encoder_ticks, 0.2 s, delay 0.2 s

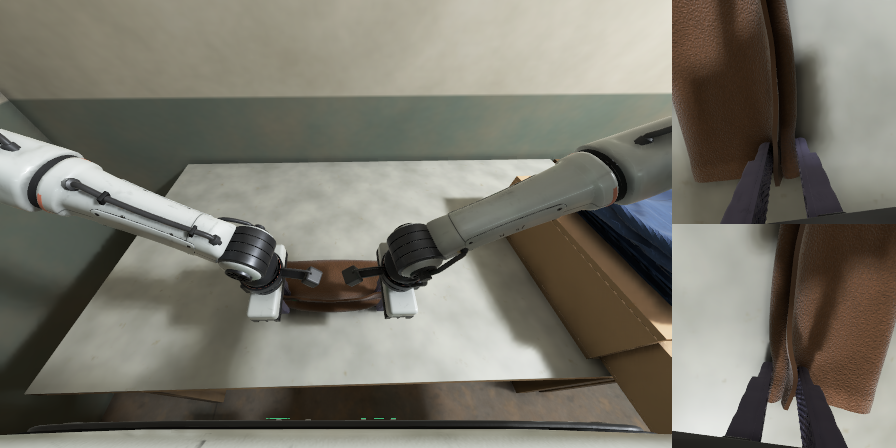R joints 103 25 -128 123 -108 58 10, 363 -107 819, 14 1 -99, 99 2 14, 26. L joints 102 28 -127 125 71 -60 11, 357 121 819, 14 0 -99, -99 -2 -14, 26. Torso joints 365. Base. Head 0 49. Camera 147 0 1332, 66 0 -75, 0 -100 0
3216,2334,596,3445,822,2705,2165,26,3208,2368,600,3467,2856,1371,2178,26,365,0,0,2048,2047,2602

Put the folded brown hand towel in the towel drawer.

3213,2335,595,3432,832,2700,2147,14,3205,2370,599,3455,2859,1375,2165,15,365,0,0,2048,2048,2602
